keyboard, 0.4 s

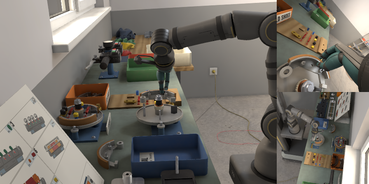R 66 361 1014, -7 100 0, 30 2 95, 5, tips 13 29 104, 20 47 105, 5 47 105. Base. Camera 463, -2 34 94, 100 5 0

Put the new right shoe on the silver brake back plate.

> f8 x5
